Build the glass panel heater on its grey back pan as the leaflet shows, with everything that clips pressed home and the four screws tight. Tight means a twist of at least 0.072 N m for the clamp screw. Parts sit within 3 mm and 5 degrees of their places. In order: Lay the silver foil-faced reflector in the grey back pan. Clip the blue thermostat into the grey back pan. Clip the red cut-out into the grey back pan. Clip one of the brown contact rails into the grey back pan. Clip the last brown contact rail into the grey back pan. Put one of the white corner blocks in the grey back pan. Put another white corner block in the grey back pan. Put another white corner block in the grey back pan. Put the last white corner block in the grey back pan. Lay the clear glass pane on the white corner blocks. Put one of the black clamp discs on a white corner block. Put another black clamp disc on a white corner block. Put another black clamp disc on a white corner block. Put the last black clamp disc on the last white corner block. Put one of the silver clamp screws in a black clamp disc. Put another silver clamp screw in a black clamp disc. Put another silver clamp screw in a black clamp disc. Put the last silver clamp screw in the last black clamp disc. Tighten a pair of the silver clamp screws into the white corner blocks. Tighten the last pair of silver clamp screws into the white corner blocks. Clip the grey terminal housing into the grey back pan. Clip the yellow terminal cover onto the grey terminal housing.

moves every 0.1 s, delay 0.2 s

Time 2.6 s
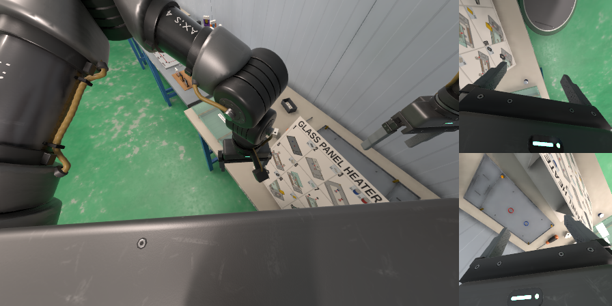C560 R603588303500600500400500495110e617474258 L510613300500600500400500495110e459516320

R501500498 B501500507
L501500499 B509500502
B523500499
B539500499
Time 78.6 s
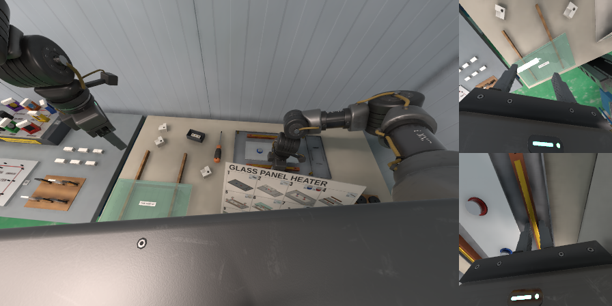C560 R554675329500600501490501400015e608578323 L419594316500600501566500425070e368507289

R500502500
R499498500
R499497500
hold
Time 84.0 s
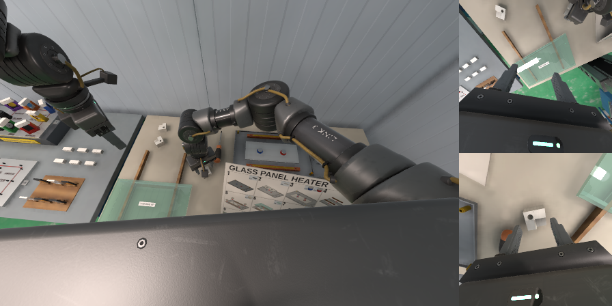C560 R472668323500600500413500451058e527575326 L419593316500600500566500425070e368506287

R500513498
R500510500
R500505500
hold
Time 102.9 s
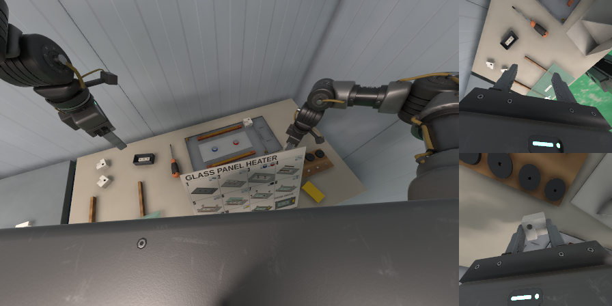C560 R568660349500600500433500426041e613565322 L419593316500600500566500425070e367506287

R458504502500526500500e464502516
R468507502500520500500e472503511
R479510501500513500500e481507506
R487511500500508501500e488508503
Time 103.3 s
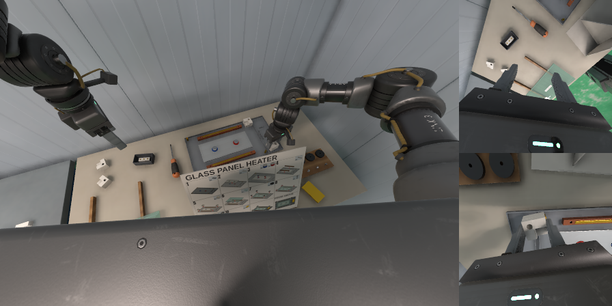C560 R550661351500600500410500456041e599567329 L419594316500600500566500425070e368506287

R495509500500504501500
R498507500
hold
R500501500
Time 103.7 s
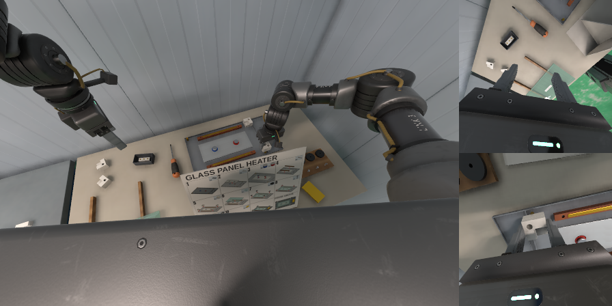C560 R545664351500600500406500466041e595569330 L419593316500600500566500425070e367506287

hold
hold
hold
hold
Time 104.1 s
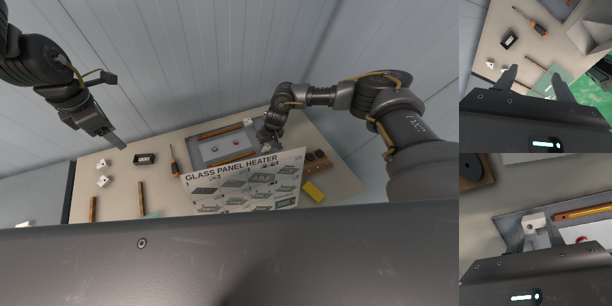C560 R545665351500600500406499466041e595569330 L419593316500600500566500425070e367506287

hold
R499502499500501499500
R499506499
R499508499
R500507500
R500505500
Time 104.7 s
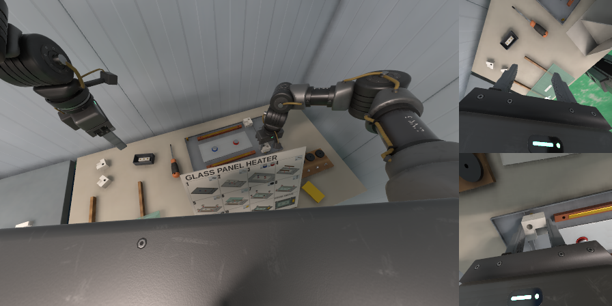C560 R545667351500600500406500467041e594571330 L419593316500600500566500425070e367506287

R500504499
R500503499
hold
hold
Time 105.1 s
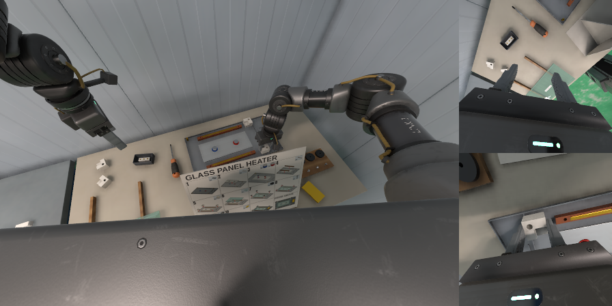C560 R545668351500600500406500467041e594572330 L419593316500600500566500425070e367506287

hold
R500500499
R500499499
hold
hold
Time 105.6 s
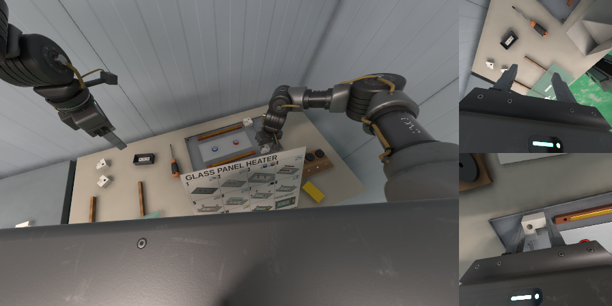C560 R545668351500600500406500467041e594572330 L419593316500600500566500425070e367506287

hold
R500500500
R500501500
R500502500
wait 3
R499501501
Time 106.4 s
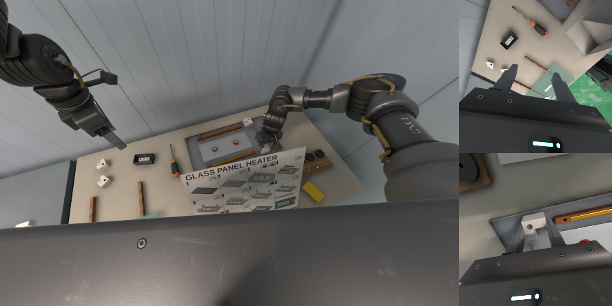C560 R545668351501600500406500467041e594572330 L419593316500600500566500425070e367506288

R499501500
hold
R499501499
R500500499
R501499498
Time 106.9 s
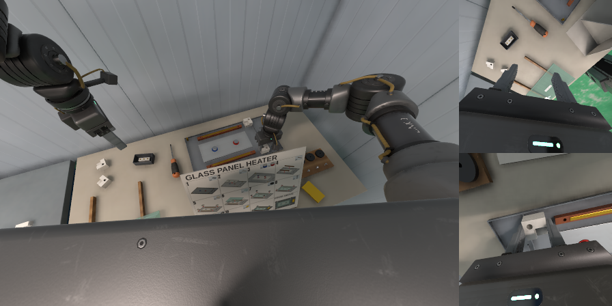C560 R544669351500600500406500467041e594572330 L419593316500600500566500425070e367506287

hold
R502499500
hold
hold
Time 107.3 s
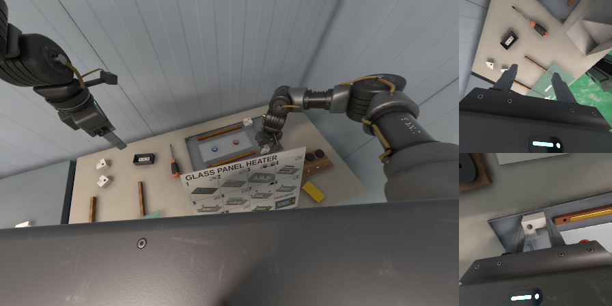C560 R545669351500600500406500466041e594572330 L419593316500600500566500425070e367506287

R501500501
R500500501
hold
hold
R500500500
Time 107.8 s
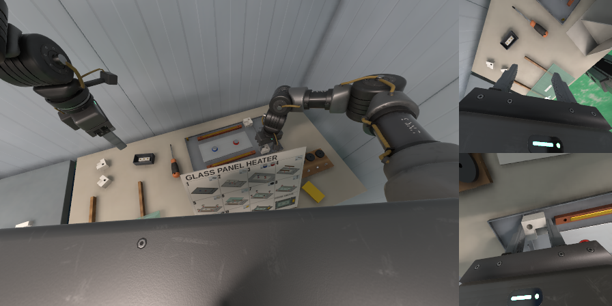C560 R545669351500600499406500467041e594572330 L419593316500600500566500425070e368506288

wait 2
R500503499
R500506500
R500509500
R500508500
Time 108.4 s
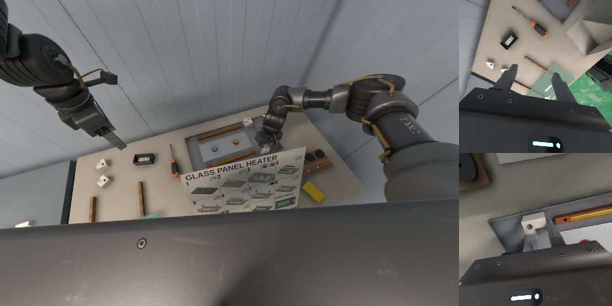C560 R545669351500600500406500467041e594573330 L419593316500600500566500425070e367506287

R500507500
R500507500
hold
hold
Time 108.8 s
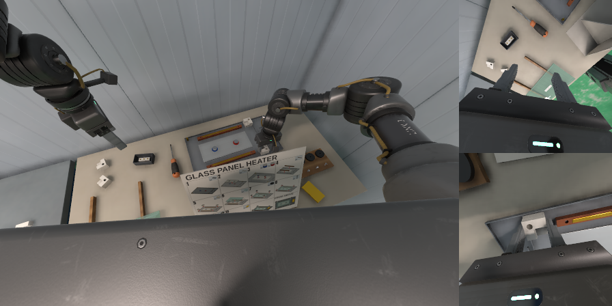C560 R545671352501600501406501467041e593574330 L419593316500600501566500425070e368506288

hold
R500503500
R500499500
hold
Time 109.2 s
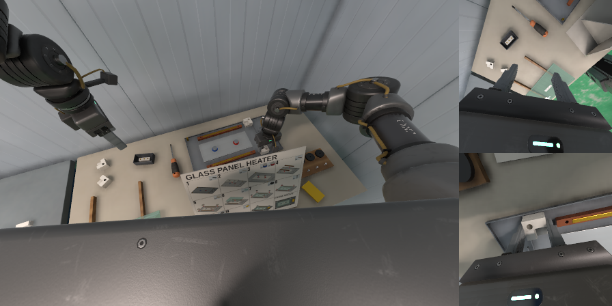C560 R545671352501600501406501467041e593574330 L419593316500600500566500425070e368506288

R500499499
hold
R500500499
R500501500
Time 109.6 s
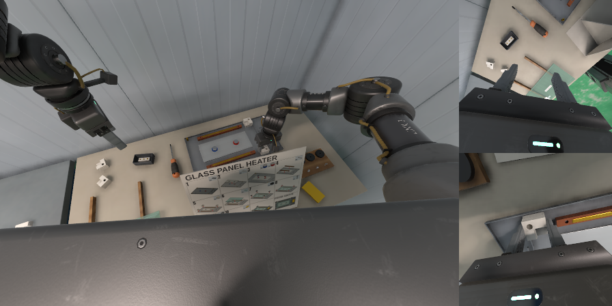C560 R544671351500600500406500467041e593574329 L419593316500600500566500425070e367506287

R500503500
hold
hold
hold
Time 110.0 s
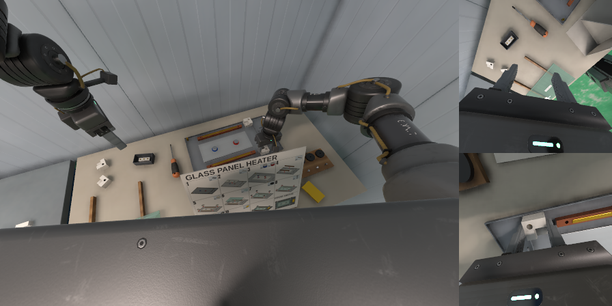C560 R545672351500600500406500467041e593574329 L419593316500600500566500425070e367506287

R500499500500500500510
hold
hold
hold
L500500500500500500488
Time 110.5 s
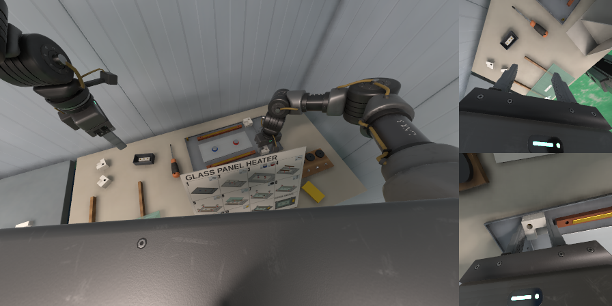C560 R545672351500600500406500467051e593574330 L419593316500600500566500425070e367506287

R500495499 L498501500
R501488500500499500500 L496504501
R502475501501497500500 L490509502
R504465502500494500518e508474503 L483514504
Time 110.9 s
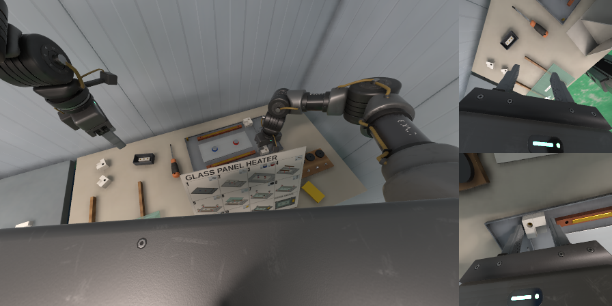C560 R545670351500600500406500466051e594573330 L419594316500600500566500425058e367507287

R512457504500484500500 L474521506
R520454506500473500500 L466527508500501500500
R526453508500465500500e522453496 L461533509
R528451508500461500500e522449494 L457536510
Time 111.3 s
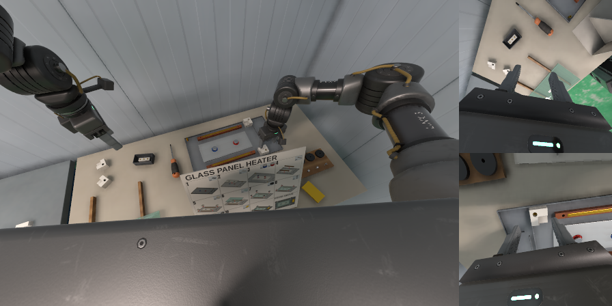C560 R549655353500600500414501449069e599562330 L410601318500600500565500424058e362514285

R528450505499459500500e521449491 L456538510
R526450499499459500500e521449487 L455538510501501500500
R523450492500460500500e521452484 L455538511
R521450484500459500500e522456481 L454538511
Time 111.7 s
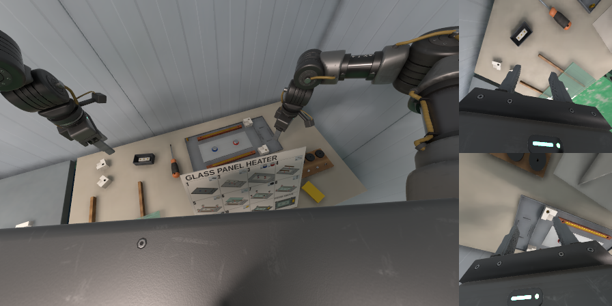C560 R559636354500600500451500413069e607543326 L394615322501600500565500424058e354525281

R518450475500459499500e523461478 L454538511500501501500e490527494
R515451468500459499500e519456475 L454538511e491529495
R511452462500461500500e518457473 L455538512e493531495
R508454458499463500500e518462472 L454538512501501500500e495531496
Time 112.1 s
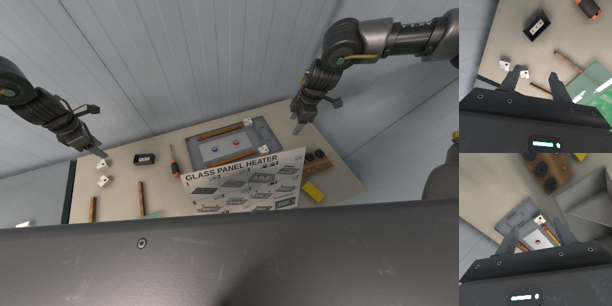C560 R566618346500600501503501400069e616526318 L376630327500600499564499423058e350536278

R506458458499466500500e517471473 L454538512e497529500
R505463461499469499500e513471474 L456538511
R504469467500474500500e508470474 L458536512501501501500
R504475474499479500500 L461535512
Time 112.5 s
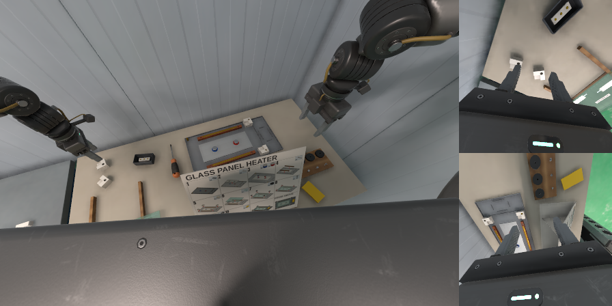C560 R569601331500600501547501412069e623513307 L359645331501600499563499422058e349547279

R502483482499486500500 L467532510e506522512
R501489489499491500500 L474529508e506524509
R501495495 L483526506e506520508
L489524505501501500500
